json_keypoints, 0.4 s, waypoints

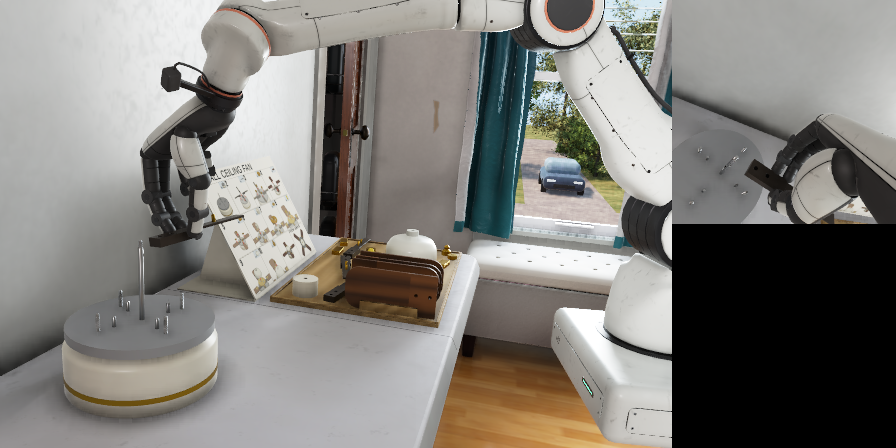R 780 54 218, -12 2 -99, 87 -48 -11, 19, tips 21 44 177, 34 85 178, 9 85 178, -15 61 80, -31 60 73. Base. Camera 472 888 432, 9 -97 -23, -99 -11 5
{"arm": {"points": [793.8, 51.6, 337.3, 762.5, 63.3, 220.3, 796.6, 44.3, 215.9], "thumb": [21.1, 44.4, 176.7], "index": [33.8, 84.8, 177.6], "middle": [8.7, 85.2, 177.5], "ring": [-14.7, 60.9, 79.7], "little": [-31.3, 59.9, 72.6]}, "base": [0.0, 0.0, 0.000]}

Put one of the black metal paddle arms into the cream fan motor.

{"arm": {"points": [760.1, 59.3, 275.2, 749.7, 66.0, 155.2, 768.9, 50.9, 155.2], "thumb": [22.1, 60.3, 172.5], "index": [32.5, 77.4, 175.4], "middle": [8.2, 77.5, 174.5], "ring": [-14.2, 60.7, 79.0], "little": [-30.7, 59.9, 72.5]}, "base": [-0.1, -0.2, 0.000]}
